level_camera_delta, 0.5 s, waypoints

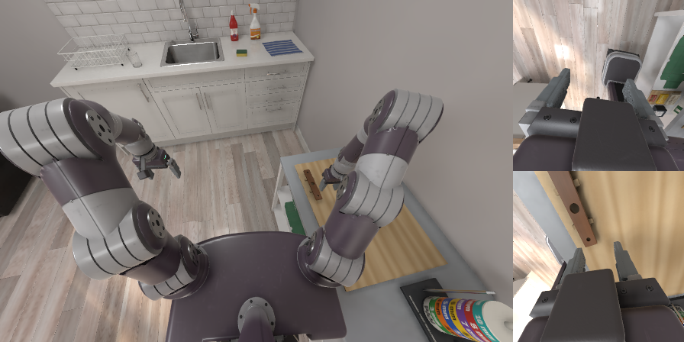R 326 687 368, 1 100 1, 100 -1 6, 52. L -357 562 356, 0 100 0, 100 0 6, 94. Base. Camera 794, 0 83 55, 100 0 0

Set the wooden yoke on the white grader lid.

R463545561499483502500 L500500500500500500500 B500500500
